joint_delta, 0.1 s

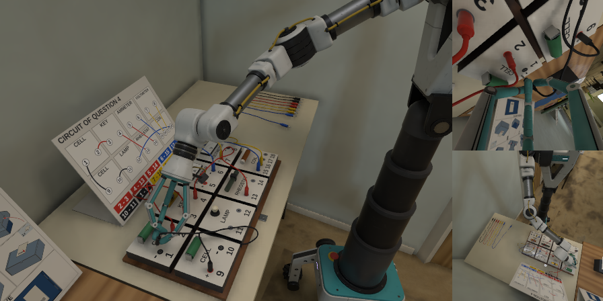R joints 60 -3 -89 54 78 -30 -49, 667 298 90, 24 68 -69, -27 73 63, 17, tips 0 3 196, 18 9 199, 19 -10 179. Torso joints 518. Base. Camera 444 753 711, 9 -79 -60, -99 -12 0

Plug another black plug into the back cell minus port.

R497499506496508501503485t500508497i483491494m499499500 B500500500
